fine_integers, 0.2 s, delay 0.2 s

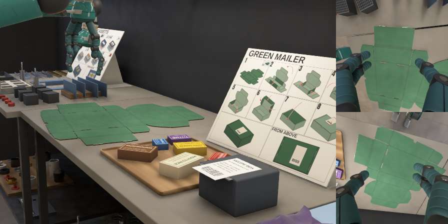R 474 -37 248, -4 3 -100, -41 91 4, 91, tips 0 -57 146, 12 51 147, -12 51 147. L 542 277 146, -17 0 -99, 99 0 -17, 91, tips 0 57 146, 12 -51 147, -12 -51 147. Base. Camera 188 -1426 385, 37 90 -23, 93 -38 1
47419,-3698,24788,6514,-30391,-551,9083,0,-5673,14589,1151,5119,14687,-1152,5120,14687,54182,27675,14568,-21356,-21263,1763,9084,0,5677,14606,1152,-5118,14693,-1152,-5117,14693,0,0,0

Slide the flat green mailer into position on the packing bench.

49923,-6842,20534,10752,-28899,-869,6027,0,-4445,14434,1151,3125,13080,-1151,3126,13080,54873,27813,12928,-21347,-21262,1765,6038,0,4431,14417,1151,-3134,13160,-1151,-3134,13160,2,-6,0
